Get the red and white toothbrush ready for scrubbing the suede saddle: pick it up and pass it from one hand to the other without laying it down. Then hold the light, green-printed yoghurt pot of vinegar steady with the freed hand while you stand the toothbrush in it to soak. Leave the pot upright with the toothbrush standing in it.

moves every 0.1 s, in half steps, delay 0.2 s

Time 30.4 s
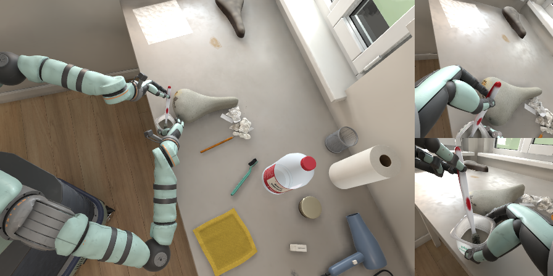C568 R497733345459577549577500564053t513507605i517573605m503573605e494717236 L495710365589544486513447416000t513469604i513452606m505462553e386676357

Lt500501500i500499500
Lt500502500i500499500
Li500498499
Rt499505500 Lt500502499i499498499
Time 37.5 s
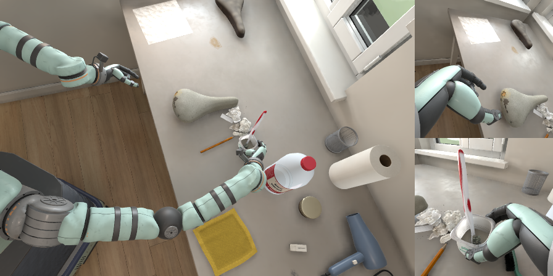C568 R574732330473577558591500542053t512507604i517573605m503573605e501705258 L470698369589543486513446417030t513490604i513432605m505463562e363662375

R496496498
hold
hold
Rt501503500i500498500m500499500
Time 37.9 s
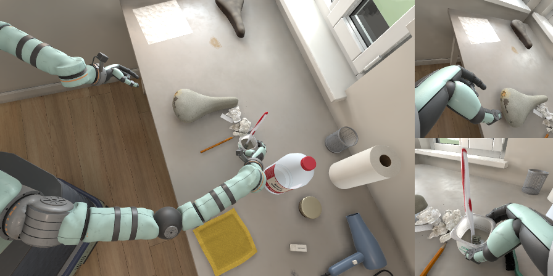C568 R574733330473577558591500542053t512507604i517573605m503573605e501706258 L469698369589543486513446417030t513490604i513432605m505463562e363662375

Rt499500500i500499500m500499500
Rt500499500i500501500m500501500
Rt500498500i500502500m500502500
Rt500498500i500503500m500503500
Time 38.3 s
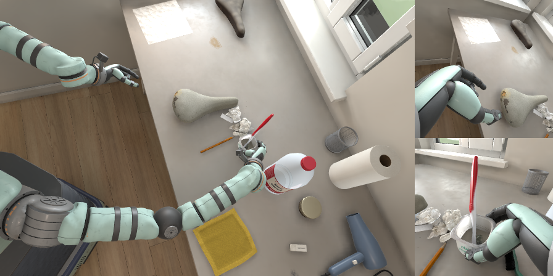C568 R574733330473577558591500542054t513506604i517574605m503573605e501706258 L470698369589543486513446417030t513490604i513432605m505463562e363662375

Rt500497500i500503500m500504500
Rt500491500i500508500m500508500
Rt500487499i500511500m500513500
Rt500488499
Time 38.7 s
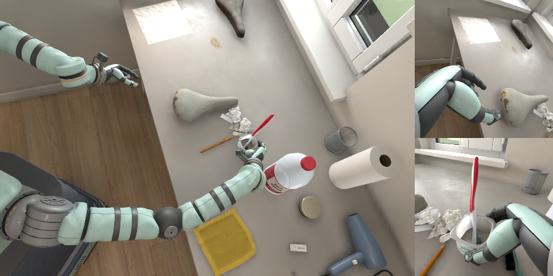C568 R574733330473577558591500542061t512504605i518577605m503577605e501706258 L470698369589543486513446417030t513490604i513432605m505463562e363662375

Ri500505499
hold
hold
hold
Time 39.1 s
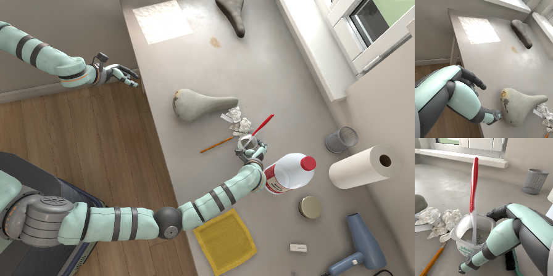C568 R574733330473577558591500542080t512490603i518588605m503588605e501706258 L470698369589543486513446417030t513490604i513432605m505463562e363662375

hold
hold
hold
hold
hold
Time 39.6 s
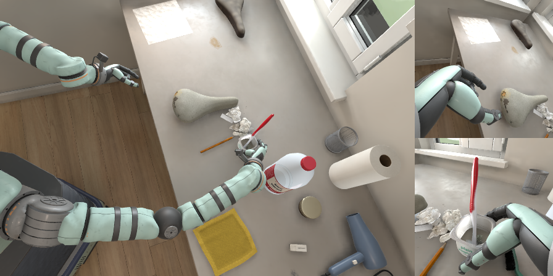C568 R574733330473577558591500542080t512490603i518589604m503589605e501706258 L470698369589543486513446417030t513490604i513432605m505463562e363662375

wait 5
R496494498
R496484496
R496472494
R493460490
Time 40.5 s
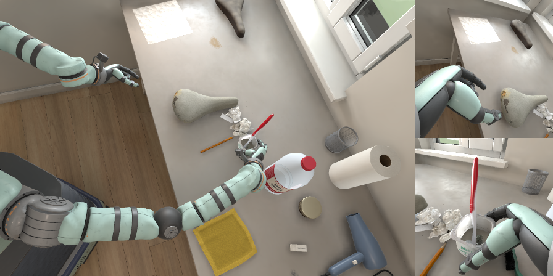C568 R574733330473577558591500542080t512490603i518589604m503589605e501706258 L470698369589543486513446417030t513490604i513432605m505463562e363662375

R491448485
R485438479
R476430472
R470428466
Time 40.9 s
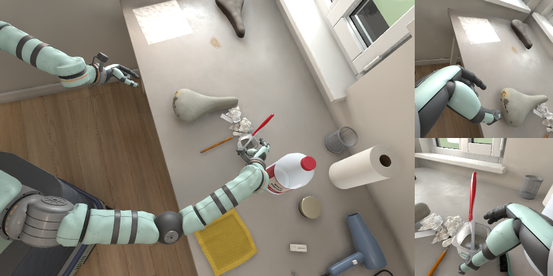C568 R574724327473577558591500542080t512490603i518589604m503589605e502703254 L470698369589543486513446417030t513490604i513432605m505463562e363662375

R467432462
R470446468
R479464481
R489482491
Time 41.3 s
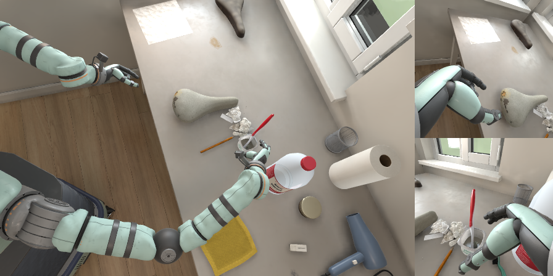C568 R568710320474577558591500542080t512490603i518589604m503589605e502697242 L469698369589543486513446417030t513490604i513432605m505463562e363662375

R494490496
hold
hold
hold
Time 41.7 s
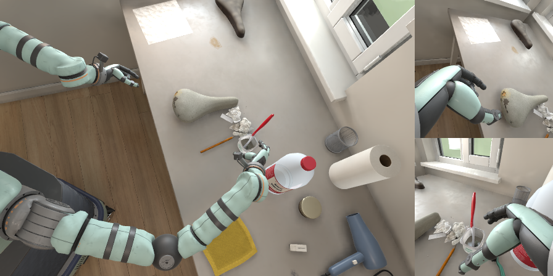C568 R566707319473577558591500542080t512490603i518589604m503589605e501696239 L470698370589543486513446417030t513490604i513432605m505463562e363662375

hold
R502506502
R509516507
R517532517
R522548525
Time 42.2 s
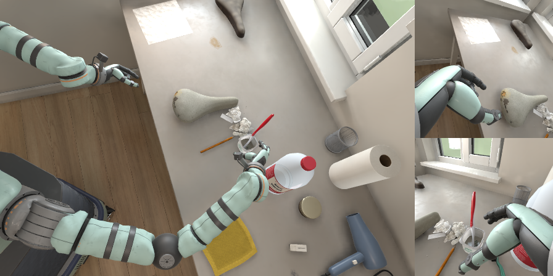C568 R567708319473577558591500542080t512490603i518589604m503589605e501696239 L469698369589543486513446417030t513490604i513432605m505463562e363662375

R524556526
R520554527
R511546521
R503538516
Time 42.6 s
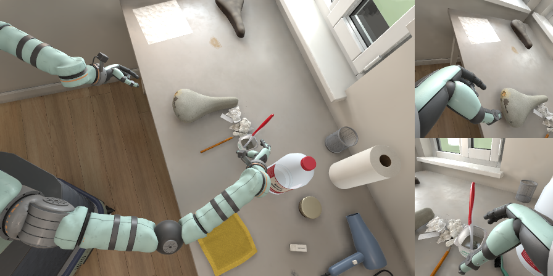C568 R572719325473577558591500542080t512490603i518589604m503589605e502700248 L470698369589543486513446417030t513490604i513432605m505463562e363662375

R501534512
R499532510
R497524508
R496516504
